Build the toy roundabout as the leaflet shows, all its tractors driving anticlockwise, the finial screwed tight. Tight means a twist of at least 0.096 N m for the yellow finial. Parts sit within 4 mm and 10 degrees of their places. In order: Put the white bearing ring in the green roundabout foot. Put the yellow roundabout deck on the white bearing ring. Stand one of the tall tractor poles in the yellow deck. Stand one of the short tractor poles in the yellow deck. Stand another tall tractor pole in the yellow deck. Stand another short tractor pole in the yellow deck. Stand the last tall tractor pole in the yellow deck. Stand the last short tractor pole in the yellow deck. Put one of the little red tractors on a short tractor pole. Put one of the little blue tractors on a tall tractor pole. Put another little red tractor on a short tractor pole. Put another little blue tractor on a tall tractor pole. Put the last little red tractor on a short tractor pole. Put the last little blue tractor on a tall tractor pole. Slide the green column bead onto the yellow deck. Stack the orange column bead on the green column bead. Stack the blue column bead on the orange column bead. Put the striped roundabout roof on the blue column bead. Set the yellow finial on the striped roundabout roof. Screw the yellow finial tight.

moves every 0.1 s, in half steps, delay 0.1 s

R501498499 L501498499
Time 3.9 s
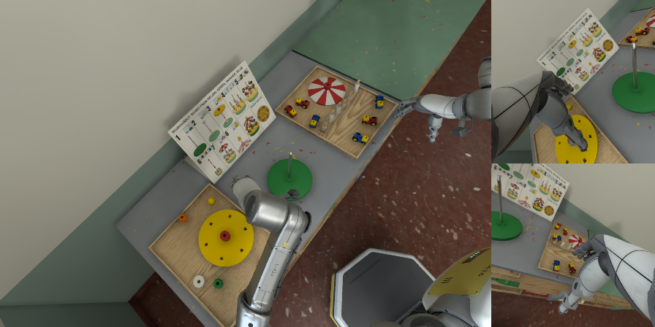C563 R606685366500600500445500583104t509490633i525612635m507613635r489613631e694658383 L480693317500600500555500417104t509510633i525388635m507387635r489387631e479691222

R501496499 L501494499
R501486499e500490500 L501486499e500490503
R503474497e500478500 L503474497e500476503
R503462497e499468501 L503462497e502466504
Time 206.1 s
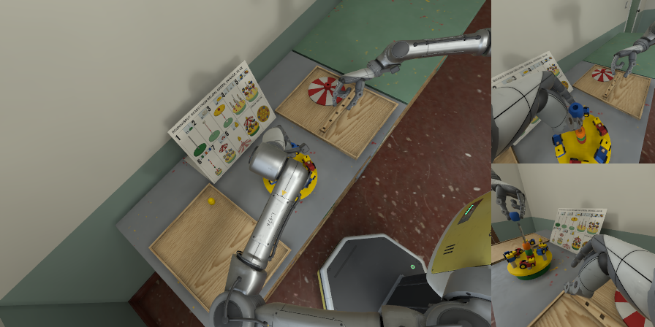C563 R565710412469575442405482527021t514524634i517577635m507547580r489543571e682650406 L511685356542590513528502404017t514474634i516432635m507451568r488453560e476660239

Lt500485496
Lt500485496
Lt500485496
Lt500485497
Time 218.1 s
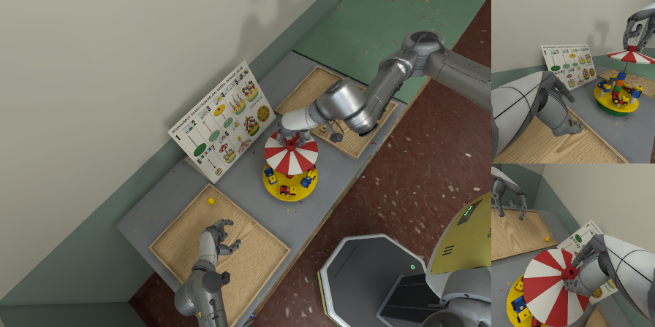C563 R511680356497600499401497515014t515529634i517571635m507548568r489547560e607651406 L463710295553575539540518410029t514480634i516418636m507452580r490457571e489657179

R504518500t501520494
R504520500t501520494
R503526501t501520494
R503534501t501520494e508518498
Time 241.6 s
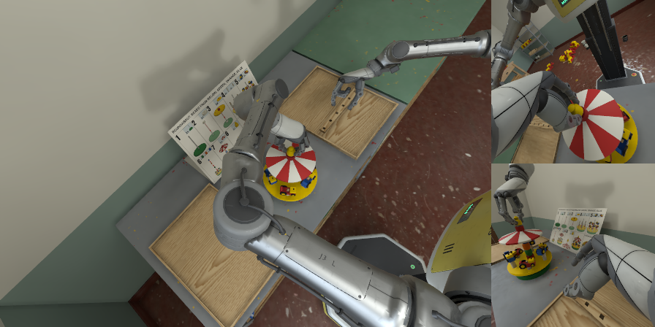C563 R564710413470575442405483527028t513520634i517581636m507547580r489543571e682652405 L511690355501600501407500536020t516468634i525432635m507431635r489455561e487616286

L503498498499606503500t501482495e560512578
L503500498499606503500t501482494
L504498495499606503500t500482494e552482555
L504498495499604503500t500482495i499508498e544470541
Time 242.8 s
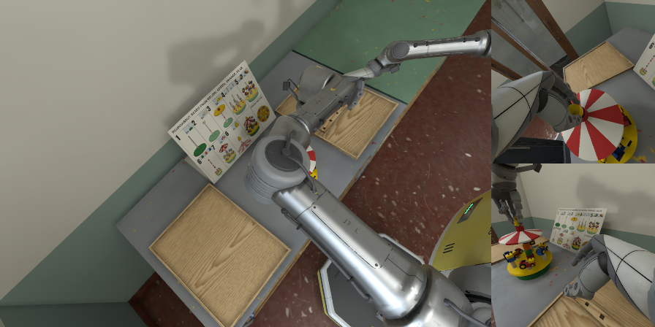C563 R564710413470575442405483527028t513520634i517581636m507547580r489543571e682652405 L511690356501600500551500586020t515468634i525433635m507432635r489454560e499610300

Lt500481494
Lt500481494
Lt500486496i499506498m499506497
Lt500495499i500502499m500502499
Lt500501500i500499500m500499500
L501500495500498500500
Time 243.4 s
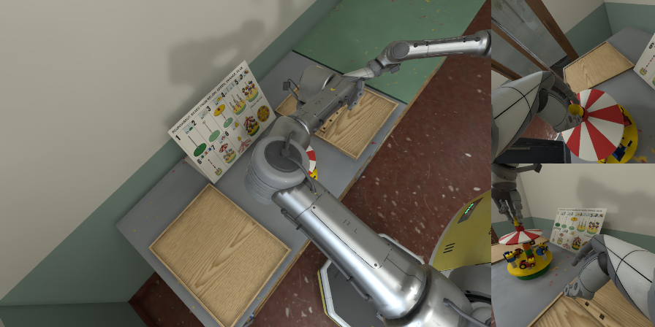C563 R564710413470575442405483527028t513520634i517581636m507547580r489543571e682652405 L511690356500600500551500586022t515469634i526432635m507431635r489454560e499611299

L501500495500494500500i500499500m500499500
L502500496500478500500t500500499i500499500m500499500e516492514
L501498497501454502500t500502500i500497500m500497500e520490518
L501498497501426502500t500503500i500496500m500496500e516502514
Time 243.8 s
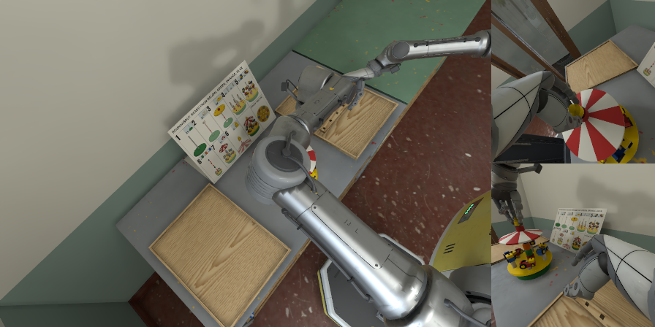C563 R564709412469575442405482527028t513520634i517581636m507547580r489543571e682652405 L512690355500600500540500591025t515471634i526431635m507430635r489454560e501609301

L501498497500404500500
L498498497500396500500t500501500i500497500m500497500r500502504e495518499
L497498495502394499500r500501506
L500498496502394499500i500498500r500501506
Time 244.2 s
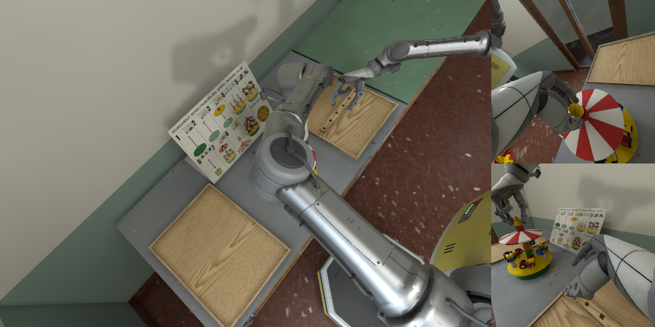C563 R564710413469575442405483527028t513520634i517581636m507547580r489543571e682652405 L512690355499600500481500598031t515474634i526427635m507426635r489454561e500611301

L501498495501392497500r500501506
L500496496501392497500r500501505e454498448
L500496496502392499500r500501504
L501496497502394499500
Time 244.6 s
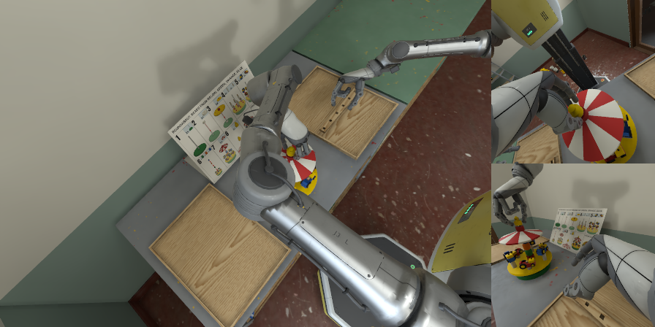C563 R564710412470575442405483527028t513520634i517581636m507547580r489543571e682652405 L511690355499600499417500555033t515474634i526425635m507425635r489456569e491612291

L500498496503394498500
L499498494503392498500e453480412
L500496496503392498500
L502496496503394498500e497420445
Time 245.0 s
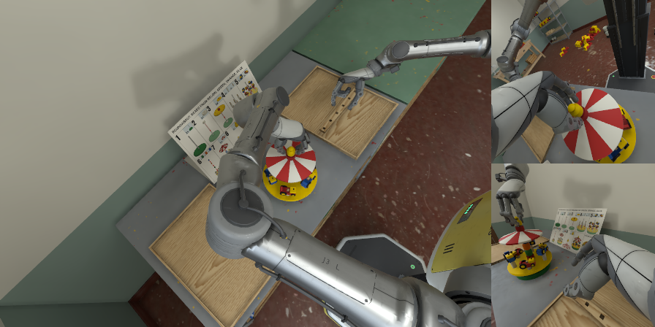C563 R564709412469575442405483527028t513520634i517581636m507547580r489543571e682652405 L511690355499600499402499479033t515474634i526425635m507425635r489457571e481606274

L505498497503394501500
L508498498503394501500
L510496496502398499500
L502494496503398501500
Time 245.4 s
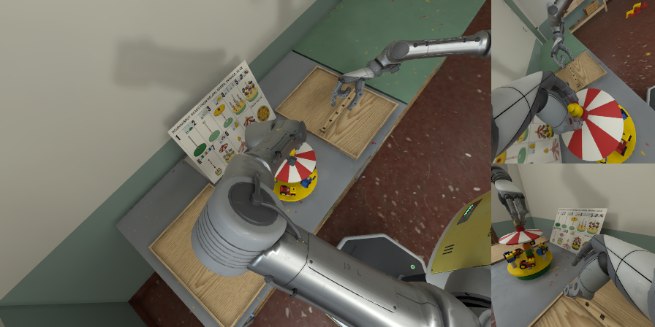C563 R564709412470575442405483527028t513520634i517581636m507547580r489543571e682652405 L512691356501600499454499411033t515474634i526425635m507425635r489457571e500572279

L493494497502394503500
L489492497499420503500
L491492494499464503500
hold
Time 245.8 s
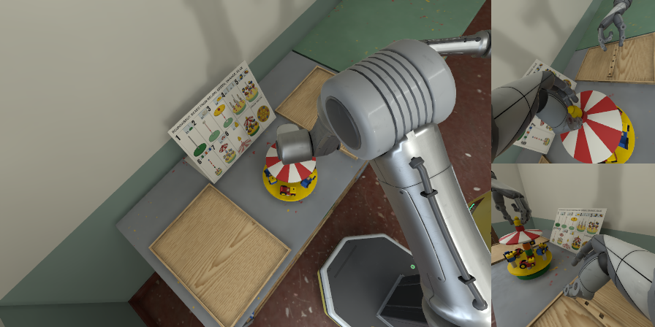C563 R565710413469575441405482527028t513520634i517581636m507547580r489543571e681652405 L512689356503600500516500401033t515474634i526425635m507425635r489457571e532561297

L496500493
hold
hold
hold
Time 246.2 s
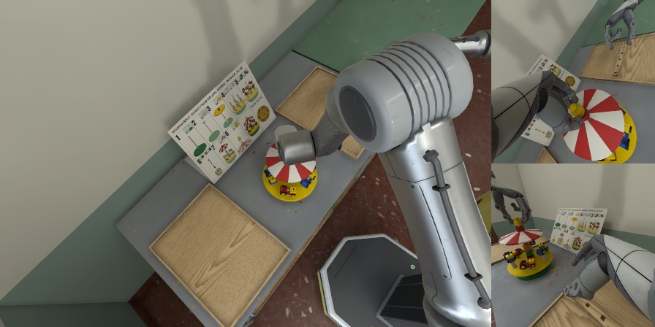C563 R564709412470575442405483527028t513520634i517581636m507547580r489543571e682652405 L511689355502600500517499401033t515474634i526425635m507425635r489457571e534561298

hold
Lt500498500i500502500m500502500
Lt501496500i500504500m500504500
Lm500504500
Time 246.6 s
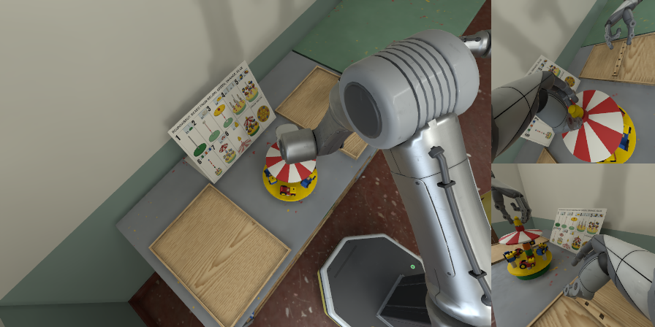C563 R565710413469575442405482527028t513520634i517581636m507547580r489543571e682652405 L512689356502600500516499401032t515473634i526425635m507425635r489457571e534561298

L501498497500502500500t501497500i500504500m500504500
Lt500502500i500504500m500504500
Li500504500m500504500
Li500504500m500504500
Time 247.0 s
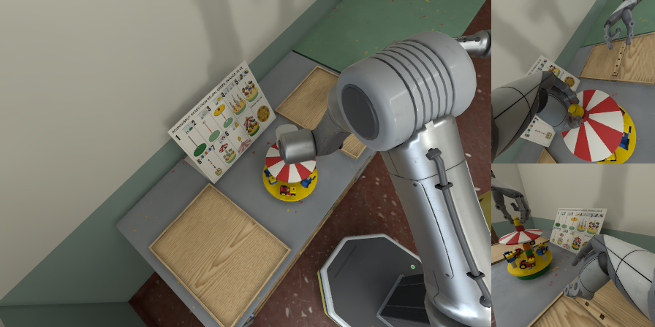C563 R564710412469575442405482527028t513520634i517581636m507547580r489543571e682652405 L512689356502600500515499401024t515471634i526431635m507431635r489457571e534561298

L500500496500502500500i500504500m500500501
Li500499500m500501500
L501498495500504500500t501492499i499502499m500503499r500500499
L501498495502522499500t501485497i499506498m499507497r500500497
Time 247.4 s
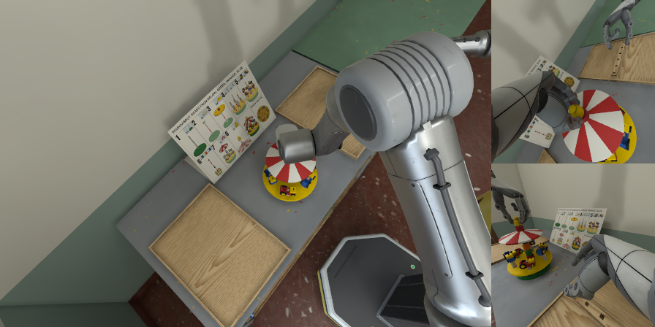C563 R564710413469575442405483527028t513520634i517581636m507547580r489543571e682652405 L511689356502600499514499401024t515473634i526433635m507432636r489457571e533561298

L502500496502544499500t501484496i499507498m499508497
L502500496501568497500t501486496i499507498m500508496r500500497
L508502498501584497500t501483495i499509497m500510496r500500497
L503500498502586499500t501481494r500500497e282654361
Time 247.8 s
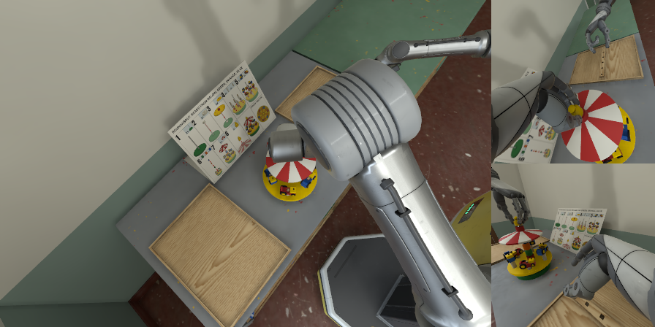C563 R564709412469575442405482527028t513520634i517581636m507547580r489543571e682652405 L512690356502600498476499403020t515470634i526434635m506433635r489456567e504569281

L493498497503580501500t501480494i499507498r500500497e323688383
L491498496502578499500t501479494r500499497
L498496497501586497500t501480494r500499497e443654488
L499498498500596496500t501481494i498509497r500499497
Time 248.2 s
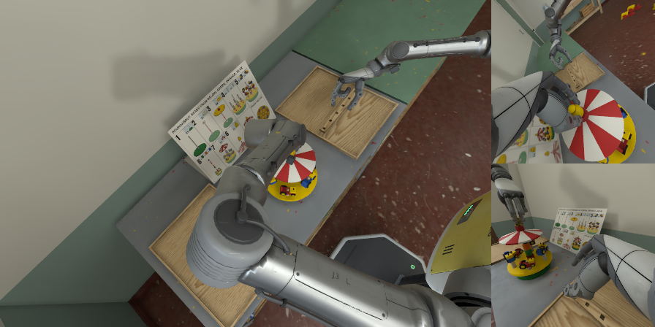C563 R564709412469576442405483527028t513520634i517581636m507547580r489543571e682652405 L512690355499600498424498435019t515469634i526434635m506433635r489456563e478603265

L503498501500602496500t501482495r500499498e512590565
L502498499500604496500t501482495e532560583
L503498498499604498500t501483495r500498499
L504498500498604501500t500483495m500511496e556530599
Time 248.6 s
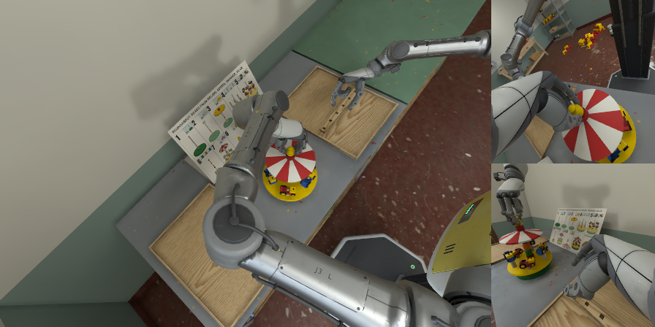C563 R564710412470575442405483527028t513520634i517581636m507547580r489543571e682652405 L511690355500600499400500504019t516468634i526433635m506433635r489455561e482617279

L504498500498604501500t500483495e563510593
L504498500498604501500t500483495e564502583
L504498500498604501500t500483495
L504498500499604503500t500483495e557486563
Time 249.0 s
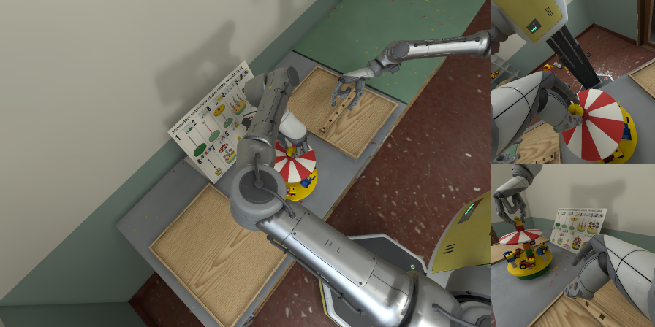C563 R564709412470575442405482527028t513520634i517581636m507547580r489543571e682652405 L511690355499600500424500565019t515468634i526434635m507433636r489453560e491618291

L504498500499604503500t500483495e552470550
L506498499499604503500t500483495e547454539
L504498500499604503500t500483495
L503498498499598503500t500483495e515478509
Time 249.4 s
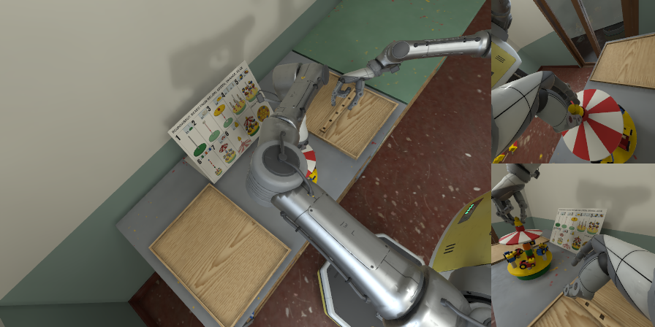C563 R564709412470575442405483527028t513520634i517581636m507547580r489543571e682652405 L511690355499600500491499600019t515468634i526434635m507433636r489453560e499613300

L503498498501580502500t500483495
L506498499500558500500t500482494
L506498499500530500500t500482494
Lt500482494
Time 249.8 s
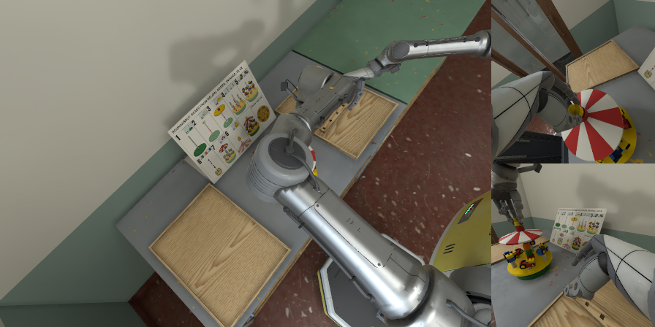C563 R564709412470575442405483527028t513520634i517581636m507547580r489543571e682652405 L511690356499600501551500586019t515468634i526434635m507433636r489453560e500609300

Lt500483495
Lt500483495
Lt500488497i498507498m500508497
L503498498t500496499i500502499m500502499
Lt500501500i500499500m500499500
hold
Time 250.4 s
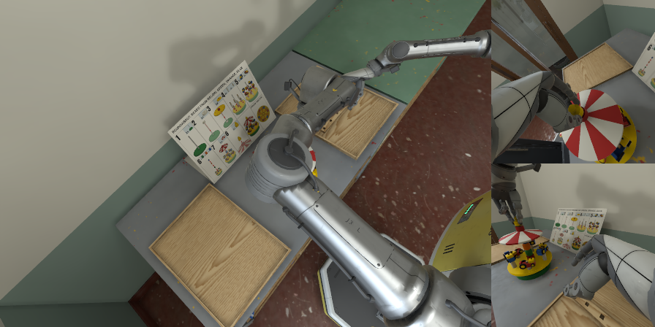C563 R564710412470575442405483527028t513520634i517581636m507547580r489543571e682652405 L511690356499600501552500585021t515469634i527432635m507431636r489453560e500609300

L503498498500494500500t500501500i500499500
L502498496500474500500t500501500m500500499
L502500496502450499500t499503500i500498500m500497500
L502500499502424499500t499505500i499494500m500493499r500502504e511514514
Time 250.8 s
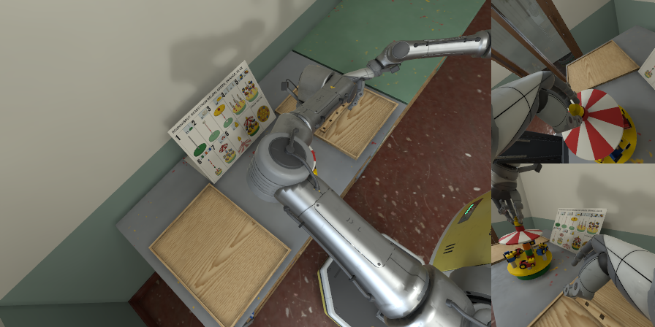C563 R564710412469575442405483527028t513520634i517581636m507547580r489543571e682652405 L512690356499600501535500594025t515471634i527430635m507430636r489453560e500610301

L501498497500404500500t499504500i499493499r500501505
L501498497500396500500t500502501i499495500m500497500r500501506
L500498496500392500500i500499500r500501506e484516489
L499498494500392500500t500499500m500501500r500501505
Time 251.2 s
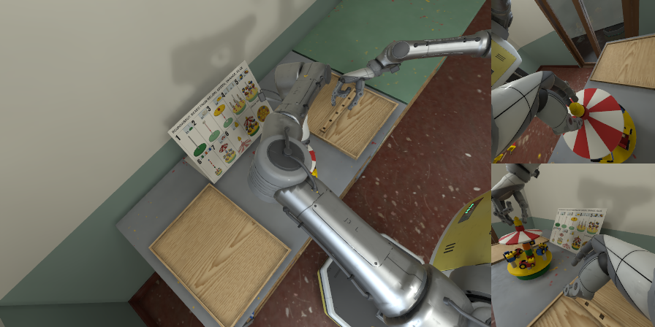C563 R564710413469575442405483527028t513520634i517581636m507547580r489543571e682652405 L512690356498600500462499592035t514475634i526424635m507424636r489455567e499613300

L499498494502394499500r500502504e463500462
L500498496501394497500e457494449
L498496497501392497500e454484439
L500498496502392499500e446488423
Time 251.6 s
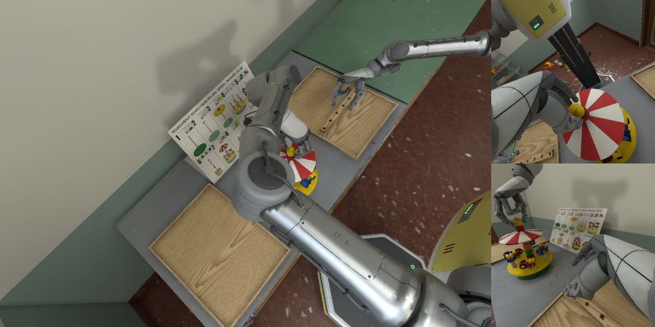C563 R564709412469575442405483527028t513520634i517581636m507547580r489543571e682652405 L512690356498600498411499546033t515474634i526425635m507425635r489457571e492611292

L500498496502394499500
L499498494503394498500
L500496496504392500500e473446425
L501498495504392500500e499414449
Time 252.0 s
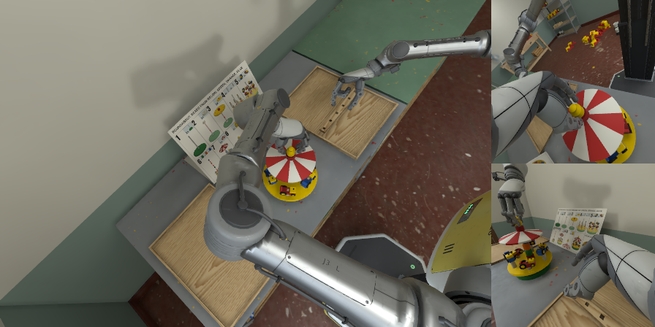C563 R564709412470575442405483527028t513520634i517581636m507547580r489543571e682652405 L512690356499600497409498459033t515474634i526425635m507425635r489457571e481602272

L502498496503394501500
L505498497503396501500
L507498496502402499500
L500494493503420501500
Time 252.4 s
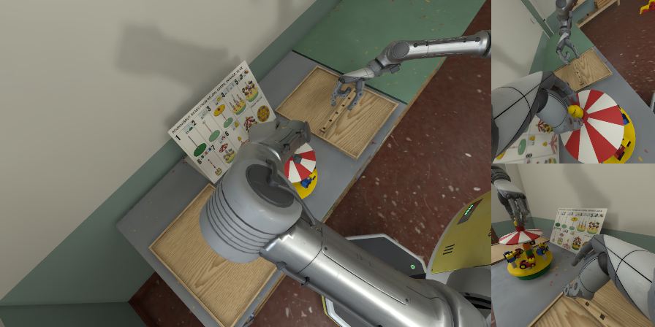C563 R564709412470575442405483527028t513520634i517581636m507547580r489543571e682652405 L513690356503600497463499407034t514475634i526425635m507425635r489457571e499573279

L494494494502440503500
L491496494502466503500
hold
hold
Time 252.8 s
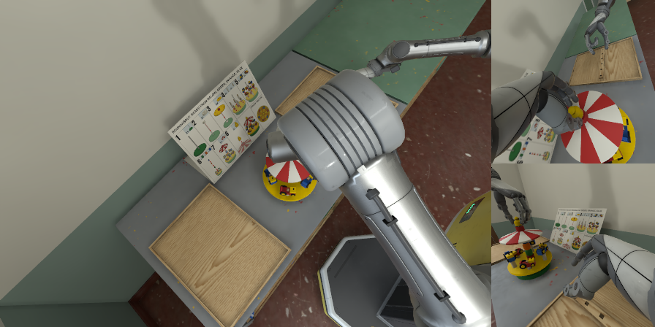C563 R564710412469575442405482527028t513520634i517581636m507547580r489543571e681652405 L512690356503600500491500400033t515474634i526425635m507425635r489457571e516564288

hold
Lt500499500i500501500m500502500
Lt501496500i500504500m500505500
Li500504500
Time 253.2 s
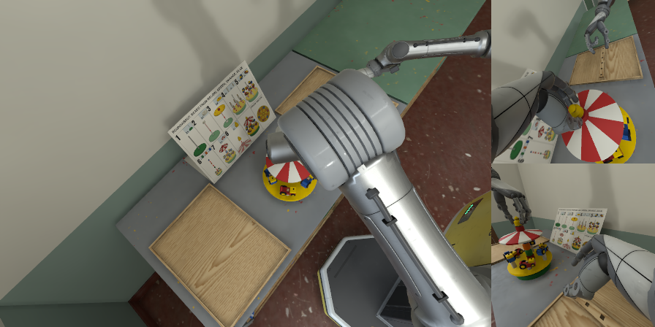C563 R564710412469575442405482527028t513520634i517581636m507547580r489543571e682652405 L512690356502600499490500400031t515473634i526426635m507427635r489457571e517564289

Lt501496500i500504500m500505500
L500500496500502500500t500501500i500504500m500505500
Li500504500m500505500
L501498497i500505500m500500499
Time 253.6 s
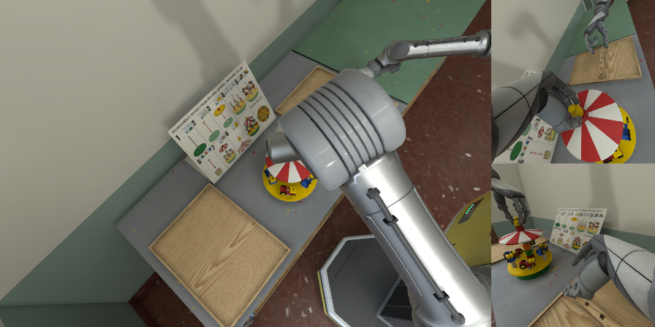C563 R564709412470575442405483527028t513520634i517581636m507547580r489543571e682652405 L512690356502600499489500401025t515472634i526431635m507431636r489457571e517564289

L501498497500502500500i500505500m500499500
Li500505500
L501498495500504500500t500495499i499501499m500502499
L501498495500522500500t501489498i499504498m500505498r500499498
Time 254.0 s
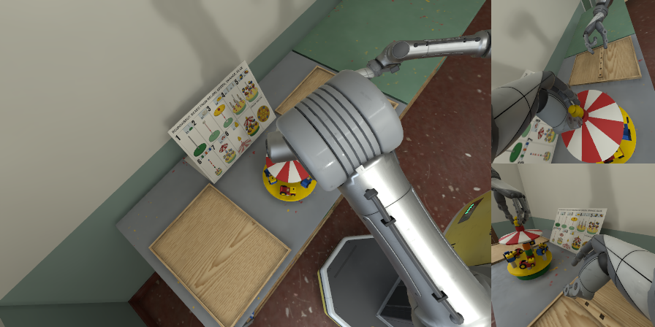C563 R564710412469575442405483527028t513520634i517581636m507547580r489543571e682652405 L512690356502600499487499401024t515472634i526434636m507431635r489457571e516564288

L502500496500544500500t501490498r500500497
L503502498501566497500t501490498m500505499r500500497
L499500498502582499500t501487497i499504499m500506498r500500497e324664387
L487496498503592501500t501484496i499504499m500506498r500500497e362690416
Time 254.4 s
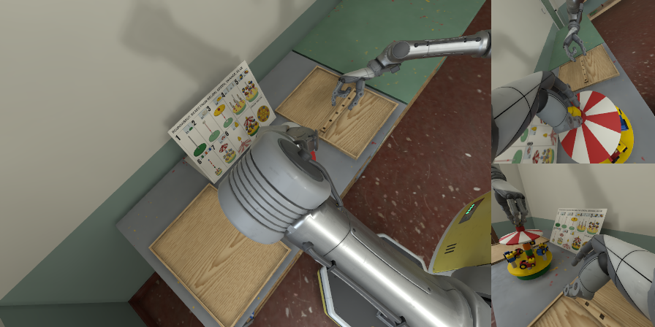C563 R564709412469575442405482527028t513520634i517581636m507547580r489543571e682652405 L513690355501600497452498412020t515471634i525438634m507433635r489457568e498574277

L488496500502598499500t501482495i499504499m499507497r500500497e421674471
L496498500501600497500t501482495i499506498m499510496r500499497e470636520
L501498502500600496500t501484495m499511495r500499497e505598558
L501500502500602496500t501484495r500499497e527570579
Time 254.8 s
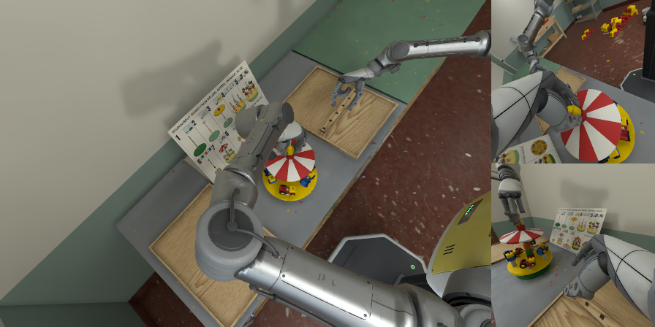C563 R564710412469575442405483527028t513520634i517581636m507547580r489543571e682652405 L512690355499600498406498465018t516468634i525437634m507431635r489456564e479606268

L500500500499602498500t500484496r500499497
L502498499500602500500t500484495m500511496e551534591
L504500500500602500500t500484495r500499499
L504498500498600501500t500484495r500499499e562504582
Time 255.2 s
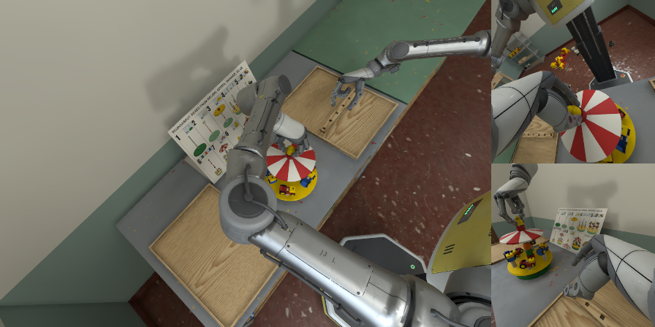C563 R564710412470575442405483527028t513520634i517581636m507547580r489543571e682652405 L511690355499600500408500539018t515468634i525437634m507431635r489455561e485617284

L504498500498602501500t500484496
L504498500499602503500t500484496e552500558
L504498500499600503500t500484495e549482550
L506498499498586501500t500484495e542474538
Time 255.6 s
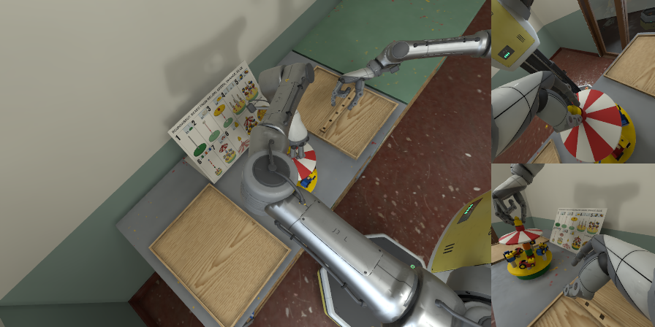C563 R564710412470575442405483527028t513520634i517581636m507547580r489543571e682652405 L511690355499600500467499594018t515468634i525437634m507431635r489454560e497616298

L506498499498564501500t500484495
L505498497500538500500t500484495
Lt500484495
Lt500484495
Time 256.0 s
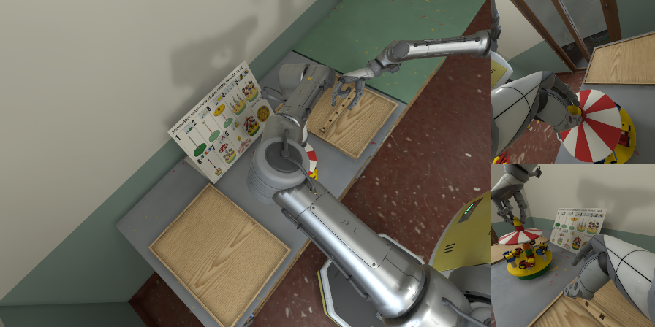C563 R564710412470575442405483527028t513520634i517581636m507547580r489543571e682652405 L511690355499600500497500600018t515468634i525437634m507431635r489454560e499613300

Lt500484495
Lt500484495
Lt500487496m499510496
Lt500494499i499502500m500504499
Lt500501500i500499500m500499500
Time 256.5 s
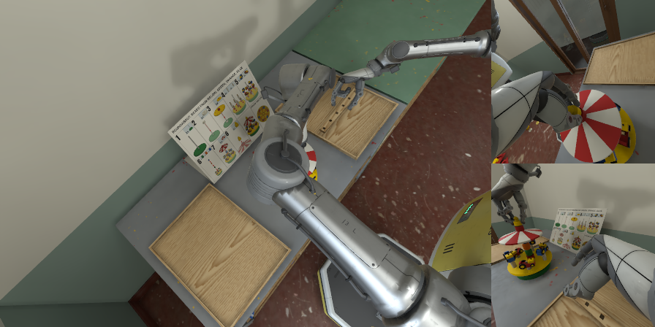C563 R564710412470575442405483527028t513520634i517581636m507547580r489543571e682652405 L511690355499600500497500600019t515469634i525437634m507431635r489454560e499613301

hold
L505500497500498500500m500499500
L505498497500482500500t500500499i500500499m500499500
L505498497500462500500t500501500i500499500m500497500
L505498497500438500500t499504500i499495500m500495500r500501502e497504495
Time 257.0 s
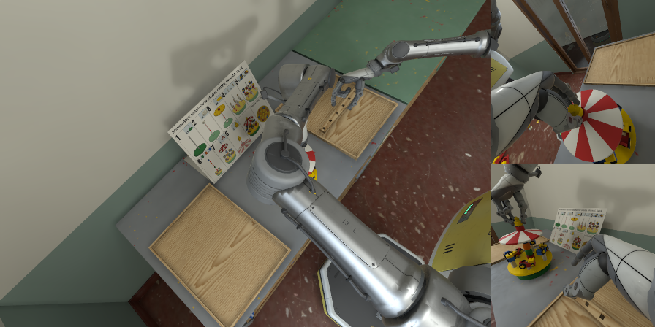C563 R564710412469575442405483527028t513520634i517581636m507547580r489543571e682652405 L511690355498600500488500599024t515471634i526433635m507429636r489454560e499614300

L502498496502416499500t499505500i499492500r500501506
L501498497502406499500i499491500r500502508e473506474
L498500497502402499500t500500501i500495500r500502507
L498498497502402499500r500501505e459494452
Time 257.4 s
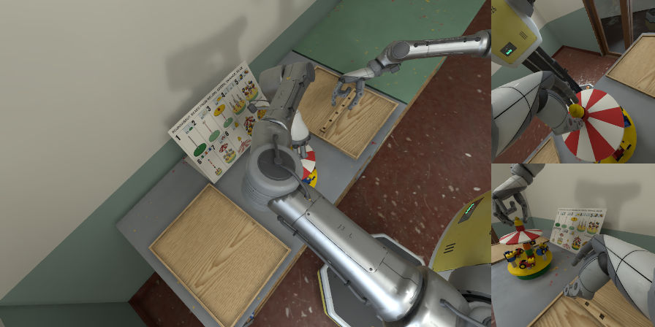C563 R564710412469575442405482527028t513520634i517581636m507547580r489543571e682651405 L512690356498600499433499574036t514476634i525425635m507424636r489456567e493614294

L500498496501402497500t500498500i500501500
L500496496501402497500r500500502e458478434
L500496496502402499500
L500496496502402499500
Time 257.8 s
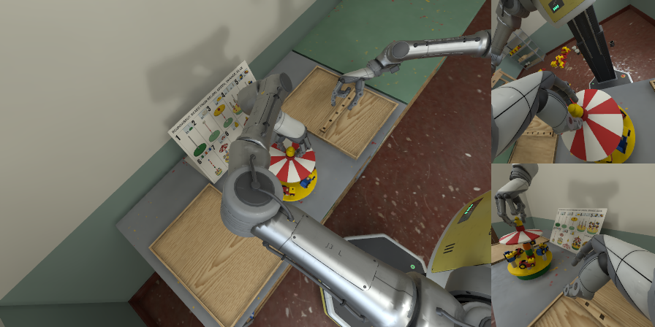C563 R564710412470575442405483527028t513520634i517581636m507547580r489543571e682652405 L511690355499600497401499511033t515474634i525425635m507424636r489457571e484608280

L500498496503404498500e467472427
L500498496503402498500
L502498496503402501500e509416464
L505496497503402501500e553370510
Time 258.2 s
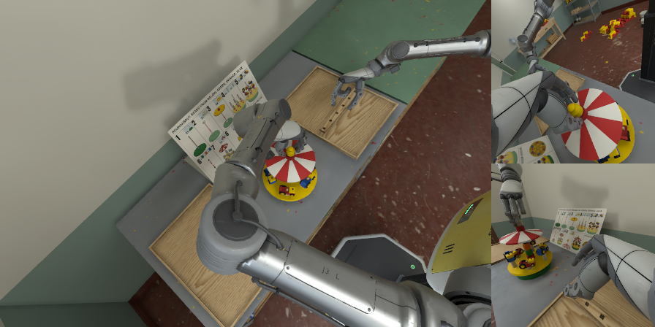C563 R564709412470575442405483527028t513520634i517581636m507547580r489543571e682652405 L511690355500600497419499442033t515474634i525425635m507424636r489457571e481596268

L508496498502404499500
L502494496503420501500
L497494495502440503500
L494496494502464503500
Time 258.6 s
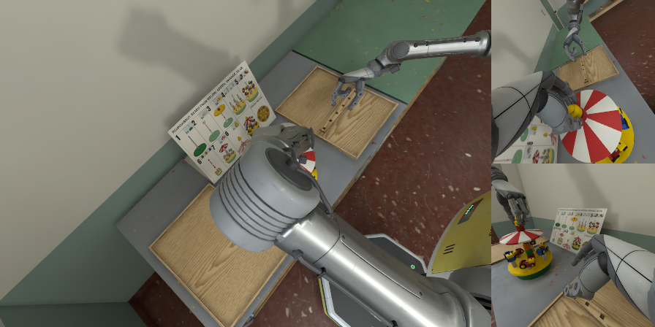C563 R565710413469575442405482527028t513520634i517581636m507547580r489543571e682652405 L512690356503600498468499405033t515474634i525425635m507424636r489457571e505568282

hold
hold
hold
Lm500502499
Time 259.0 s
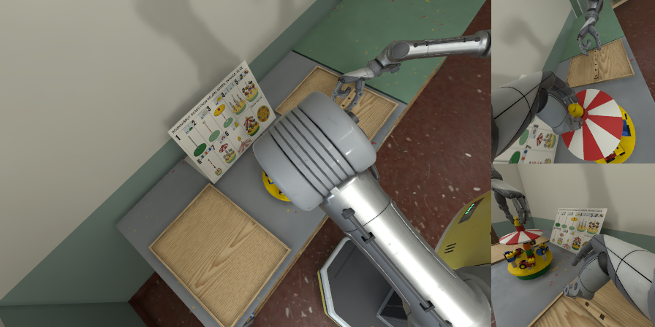C563 R564710412470575442405483527028t513520634i517581636m507547580r489543571e681652405 L511690355502600499479500402033t515474634i525425635m507424636r489457571e509566284

Lt501496500i500503500m500505499
Lm500505500
Li500503500m500504500
Lt501497500i500503500m500504500
